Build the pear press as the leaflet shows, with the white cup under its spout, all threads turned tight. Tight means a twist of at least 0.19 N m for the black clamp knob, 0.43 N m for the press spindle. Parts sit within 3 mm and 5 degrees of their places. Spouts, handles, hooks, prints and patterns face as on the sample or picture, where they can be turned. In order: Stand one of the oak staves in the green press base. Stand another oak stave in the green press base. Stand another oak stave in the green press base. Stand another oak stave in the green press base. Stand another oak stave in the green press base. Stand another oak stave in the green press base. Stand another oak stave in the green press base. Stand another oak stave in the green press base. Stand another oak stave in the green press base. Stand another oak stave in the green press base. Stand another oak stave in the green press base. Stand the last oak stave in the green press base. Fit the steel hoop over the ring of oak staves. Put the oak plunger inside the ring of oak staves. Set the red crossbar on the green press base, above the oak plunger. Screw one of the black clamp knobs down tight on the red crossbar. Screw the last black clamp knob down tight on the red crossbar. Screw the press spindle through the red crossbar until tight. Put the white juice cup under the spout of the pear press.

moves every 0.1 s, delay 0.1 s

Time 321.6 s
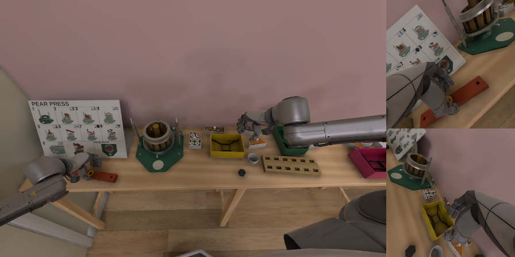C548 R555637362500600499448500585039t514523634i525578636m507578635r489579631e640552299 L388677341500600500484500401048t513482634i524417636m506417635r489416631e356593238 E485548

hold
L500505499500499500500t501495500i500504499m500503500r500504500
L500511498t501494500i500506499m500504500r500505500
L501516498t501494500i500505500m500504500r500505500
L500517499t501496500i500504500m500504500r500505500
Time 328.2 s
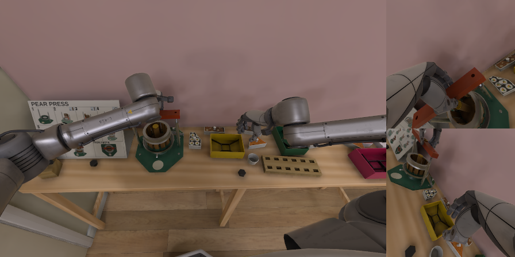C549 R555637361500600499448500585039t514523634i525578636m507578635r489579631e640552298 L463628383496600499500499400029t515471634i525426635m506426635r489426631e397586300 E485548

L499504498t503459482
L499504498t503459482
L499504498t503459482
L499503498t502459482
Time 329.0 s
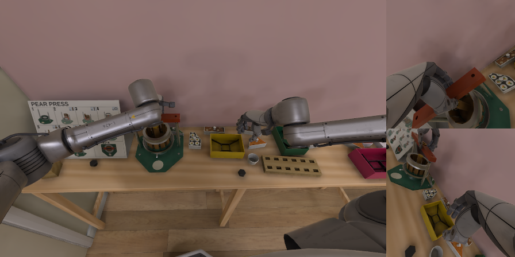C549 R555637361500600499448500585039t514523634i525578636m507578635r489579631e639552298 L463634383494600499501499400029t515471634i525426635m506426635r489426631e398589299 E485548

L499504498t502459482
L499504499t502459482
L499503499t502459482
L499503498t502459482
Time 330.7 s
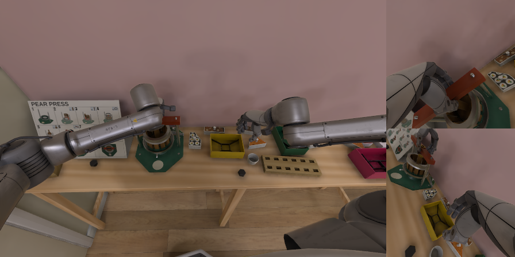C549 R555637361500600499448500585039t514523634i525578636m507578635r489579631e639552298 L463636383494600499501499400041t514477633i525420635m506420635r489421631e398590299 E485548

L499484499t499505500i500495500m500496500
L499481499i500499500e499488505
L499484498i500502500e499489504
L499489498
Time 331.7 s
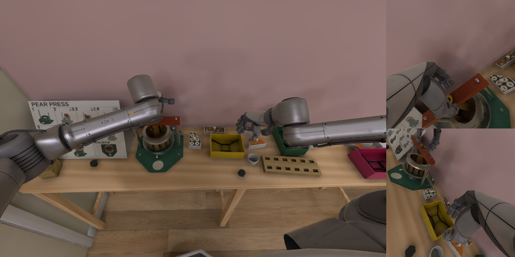C549 R555637361500600499448500585039t514523634i525578636m507578635r489579631e639552298 L463629383494600499501499400049t513482633i525417635m507416635r489416631e397586300 E485548

Lt498513502i496484502m499523484r499519491
Lt496522500i494478500m500534463r499536472
Lt497522498i494479497m501525455r500534452
Lt498514497i495488497m501511465r500518453
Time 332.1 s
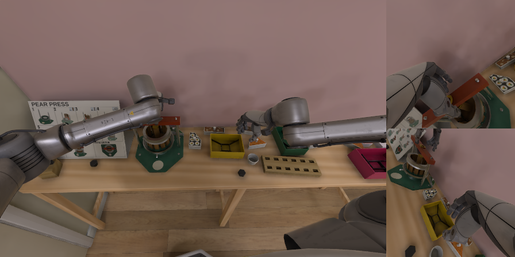C549 R555637361500600499448500585039t514523634i525578636m507578635r489579631e639552298 L463629383494600499501499400059t511496636i521400637m505442616r489438619e397586300 E485548

Lr501505475
Lm500501494r501500491
Lt500501500m500500498r501500496
hold
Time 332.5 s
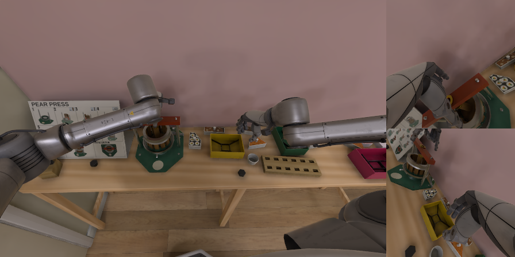C549 R555637361500600499448500585039t514523634i525578636m507578635r489579631e639552298 L463629383494600499501499400073t509510633i516388634m506453581r489457574e397586300 E485548

L499498499t501495501i500506501
L498492498t501491501i500509501
L494487496500501499500t502489501i500511501
L485486489500503499500t502490500i500510500
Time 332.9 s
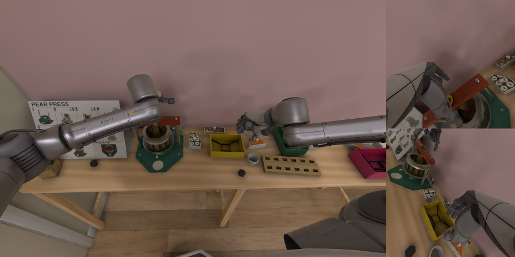C549 R555637361500600499448500585039t514523634i525578636m507578635r489579631e639552298 L463628383494600499501499400065t510505634i516394635m506453580r489457572e397586300 E485548

L473489482500504500500t502491500i500510500
L461494475500505500500t502491500i500510500
L453498472500507499500t502490500i500510500e456495468
L450500470499508499500t502490500i500511500e453492462
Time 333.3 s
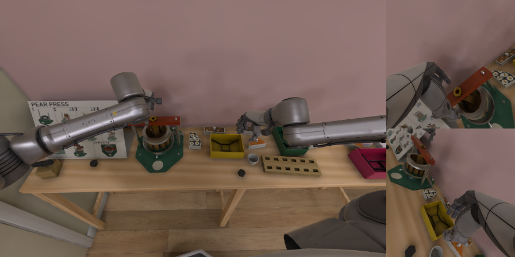C549 R555637361500600499448500585039t514523634i525578636m507578635r489579631e639552298 L451624375494600500494500400044t512491634i516409636m506453580r489457572e381584290 E485548

L449502470499509499500t502491500i500505500e456491459
L449506471499509499500t500498500i500504500e460491457
L449511474499510499500t500499500
L450518478499510499500t500499500
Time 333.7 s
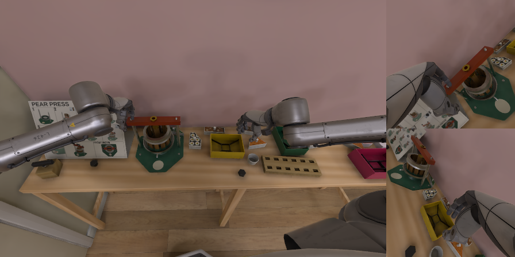C548 R555637361500600499448500585039t514523634i525578636m507578635r489579631e640552298 L431626364496600500482499402031t513482634i516417636m506453580r489457572e364580272 E485548

L451524482499511499500t500501500
L453531487500511499500t500495499i500507499m500500499r500500499
L455536491500510499500t500498500i500501500m501500500r500499500
L458540494500510499500t500499500i500499500
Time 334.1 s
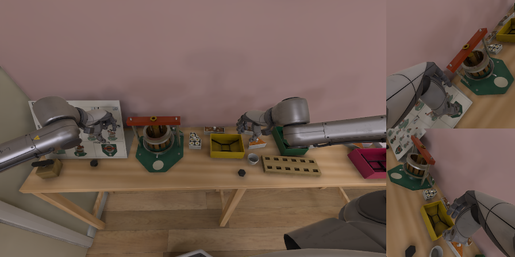C548 R555637362500600499448500585039t514523634i525578636m507578635r489579631e640552299 L414635358497600500468499405029t513482634i516419635m506453580r489457571e357578261 E485548

L461541497500510499500m500500501
L463543498500510499500
L463543498500509499500r500501500
L462543498500508499500
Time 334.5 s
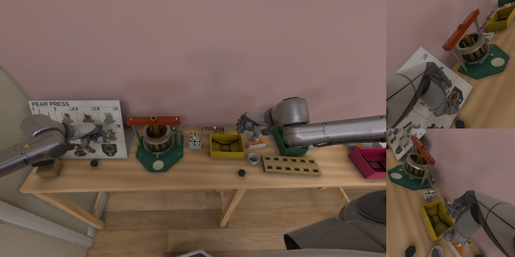C548 R555637362500600499448500585039t514523634i525578636m507578635r489579631e640552299 L396654357499600500453500412029t513480634i516418635m507453580r489456572e355579255 E485548

L463542498500508500500
L467539499500507500500
L473535498500505500500
L483525498500503500500
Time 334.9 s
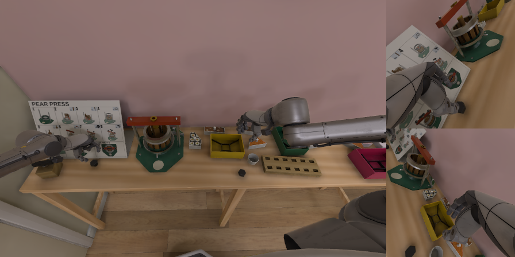C548 R555637361500600499448500585039t514523634i525578636m507578635r489579631e640552299 L383670357500600500445500416029t513480634i517418635m507453580r489457572e357582258 E485548

L493515498
L499507499
L499503499500501501500
hold
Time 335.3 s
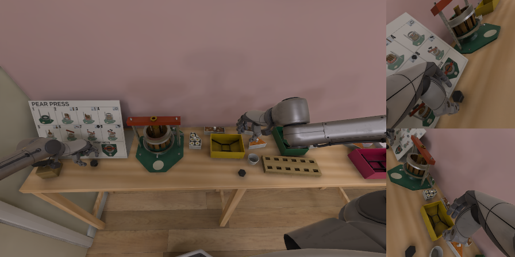C548 R555637361500600499448500585039t514523634i525578636m507578635r489579631e640552298 L378678357500600500443500418029t513480634i517418635m507453580r489457572e360587259 E485548

hold
hold
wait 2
L501499499
L502500499
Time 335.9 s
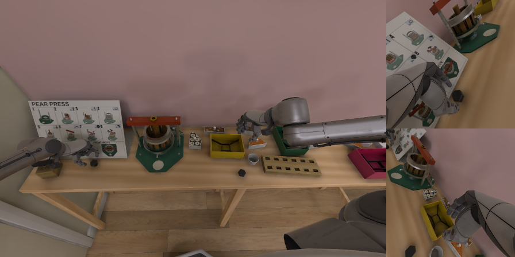C548 R555637361500600499448500585039t514523634i525578636m507578635r489579631e640552299 L378678357500600500442500418029t513480634i517418635m507453580r489457572e360587259 E485548

hold
hold
hold
L500499499500503500500
L500499499500507500500
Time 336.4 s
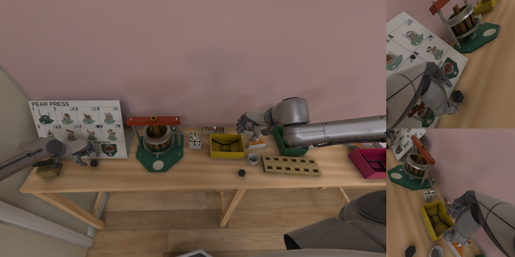C548 R555637361500600499448500585039t514523634i525578636m507578635r489579631e640552299 L378678357500600500441500419029t513480634i517418635m507453580r489457572e360587260 E485548

L500498499500509500500
L501498499500509500500
L501499498500509500500e505501509
L501499499500509500500
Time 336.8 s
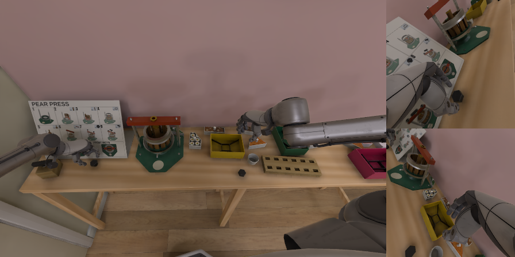C548 R555637361500600499448500585039t514523634i525578636m507578635r489579631e640552298 L379678357500600500431500427029t513480634i517418635m507453580r489457572e362588262 E485548

L500499499500509500500
L501498499500509499500
L500499499500509499500
L500499499500509500500
